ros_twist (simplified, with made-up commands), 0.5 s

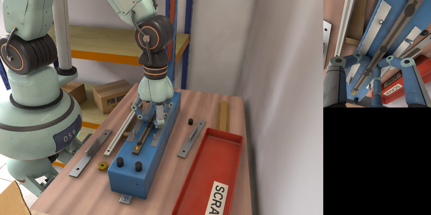R 388 -16 75, 0 0 -100, 100 6 0, 15, tips 0 -25 133, 10 6 133, -9 6 133. Base. Camera 570 -490 453, -28 79 -54, 94 33 1

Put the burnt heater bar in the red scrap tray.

twist: {linear: {x: 0.000, y: 0.000, z: 0.000}, angular: {x: 0.00, y: 0.00, z: 0.00}}
gripper: {position: 0.000}
thumb: {thumb_x: 0.000, thumb_y: 0.014, thumb_z: -0.006}
index: {index_x: -0.006, index_y: -0.004, index_z: -0.008}
middle: {middle_x: 0.007, middle_y: -0.006, middle_z: -0.009}
cmd_vel: {linear: {x: 0.000, y: 0.000}, angular: {z: 0.000}}
